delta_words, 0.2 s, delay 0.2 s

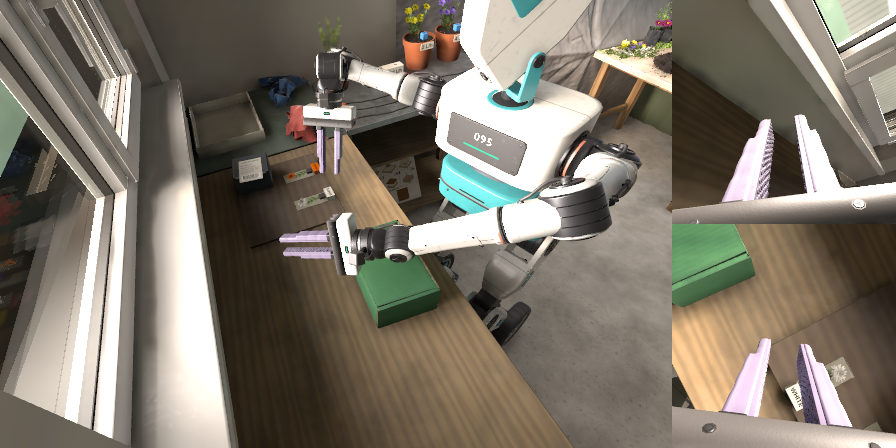R -77 625 787, -9 94 -33, -96 0 27, 30. L -171 631 527, -95 21 24, -10 -90 42, 24. Base. Camera 818, -7 73 68, 100 10 0

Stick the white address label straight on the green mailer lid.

R right 0 L left 39 down 8 near 10 tipaway 12 ccw 13 tipleft 1 B500500500
